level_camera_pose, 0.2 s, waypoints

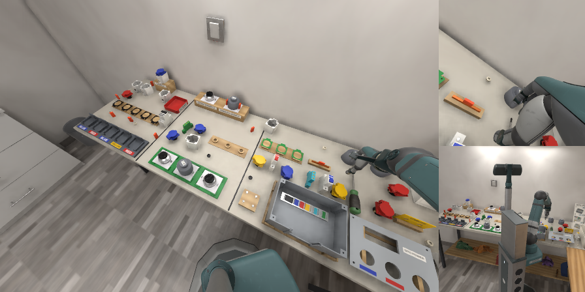R 522 519 268, 0 100 0, 62 0 78, 31, tips 15 15 125, 15 79 126, 6 44 74. Base. Head 76 55. Camera 633, 0 82 57, 100 0 0
R630630317500600500562500578031t500500500i500500500m500500500 B500500500 E500500

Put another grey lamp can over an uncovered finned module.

R650630332500600500562500579032 E497499
